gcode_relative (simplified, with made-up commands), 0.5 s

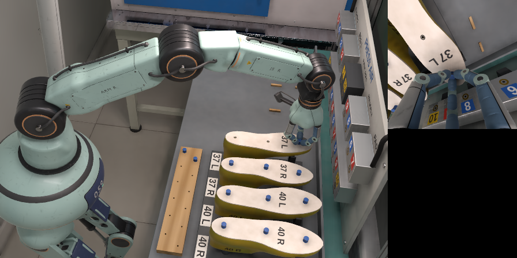R 640 172 167, 1 0 -100, 87 50 1, 7, tips 0 -12 146, 9 6 146, -10 6 146. Base. Camera 473 -718 1137, -11 67 -74, 99 16 0

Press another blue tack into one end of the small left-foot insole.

G91 G1 X-0.3 Y0.0 Z-1.8 A0.0 B0.0 C0.0 S9.0
M100 (thumb) 0.0 -15.3 6.8
M100 (index) 18.2 11.0 10.6
M100 (middle) -18.4 11.7 11.0
